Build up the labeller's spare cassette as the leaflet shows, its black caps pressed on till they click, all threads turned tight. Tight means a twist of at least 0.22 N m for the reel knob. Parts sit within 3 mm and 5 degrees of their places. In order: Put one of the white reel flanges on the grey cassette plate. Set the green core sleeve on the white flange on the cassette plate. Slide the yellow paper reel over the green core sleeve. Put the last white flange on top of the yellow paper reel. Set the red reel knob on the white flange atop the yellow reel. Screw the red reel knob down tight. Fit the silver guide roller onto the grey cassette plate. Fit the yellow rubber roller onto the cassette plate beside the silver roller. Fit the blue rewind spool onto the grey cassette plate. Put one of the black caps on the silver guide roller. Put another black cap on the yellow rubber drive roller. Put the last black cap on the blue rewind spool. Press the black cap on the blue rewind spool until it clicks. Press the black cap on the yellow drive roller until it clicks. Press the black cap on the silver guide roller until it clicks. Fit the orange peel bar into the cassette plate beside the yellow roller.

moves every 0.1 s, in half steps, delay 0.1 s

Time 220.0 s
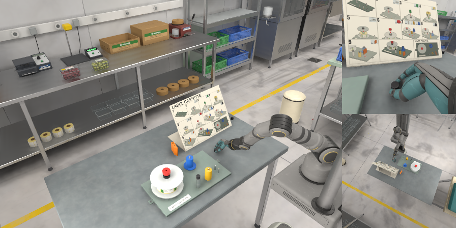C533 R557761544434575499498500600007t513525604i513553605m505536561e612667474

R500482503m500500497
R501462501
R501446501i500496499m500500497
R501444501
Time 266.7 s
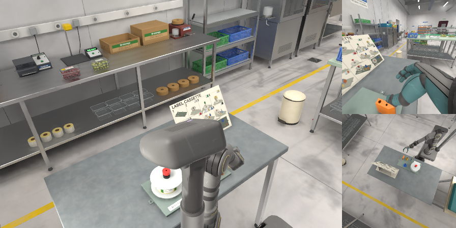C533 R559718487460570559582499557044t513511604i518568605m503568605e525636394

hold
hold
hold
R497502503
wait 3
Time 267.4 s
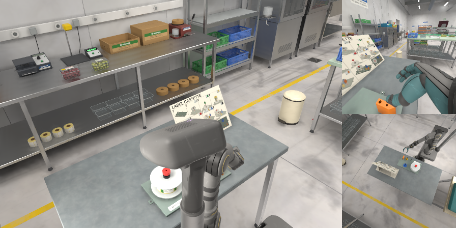C533 R559718488460570559582499557045t513511604i518568605m503568605e525636394

hold
R499500501
hold
hold
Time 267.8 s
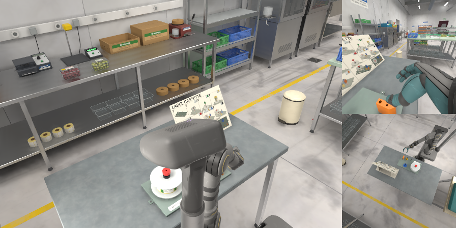C533 R559718488460570559582499557045t513511604i518568605m503568605e525636394

hold
hold
hold
hold
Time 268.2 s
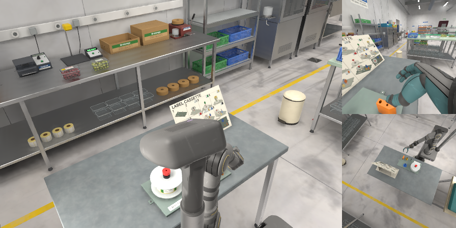C533 R559718488460570559582499557045t513511604i518568605m503568605e525636394

done
